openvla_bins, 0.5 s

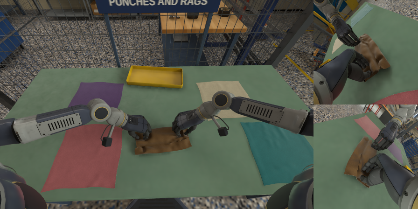R 118 131 637, -4 62 79, -99 5 -9, 17, tips 15 31 125, 21 63 125, 4 63 125, -12 64 121, -27 66 110. L -71 144 625, 5 61 79, -100 10 -1, 15, tips 15 -31 124, 21 -61 125, 4 -61 125, -13 -63 122, -28 -64 110. Base. Head 0 52. Camera 1453, 0 -61 -79

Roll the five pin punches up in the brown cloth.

126 127 128 128 128 128 0 128 134 127 129 121 128 128 123 127 128 125 128 128 121 128 130 128 128 128 128 128 5 128 123 128 128 134 128 128 128 128 128 134 128 129 135 128 128 128 128 128 128
